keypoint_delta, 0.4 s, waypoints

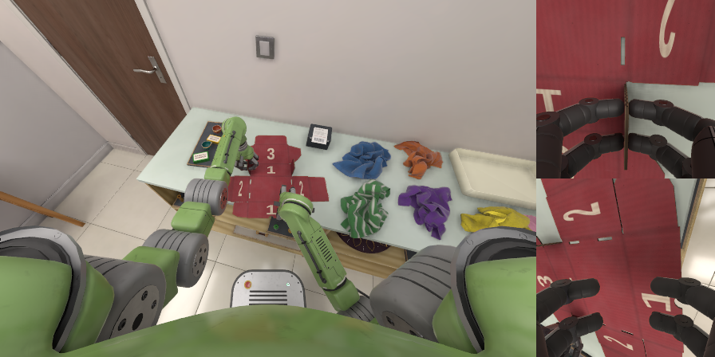R 67 682 317, -5 87 50, -16 49 -86, 44, tips 18 -30 131, 18 30 130, -18 30 130, -18 -30 131. L -96 720 528, 14 99 0, -99 14 2, 1, tips 18 8 131, 18 -9 131, -18 -8 132, -18 9 132. Base. Head 0 57. Camera 759, 0 84 54, 100 0 0

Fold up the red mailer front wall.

R495542459490483515503494520t500499500i500500500m500500500r500499500 L501482502503499495494500495t500489492i500519487m500520486r500481487 B500500500 E500500
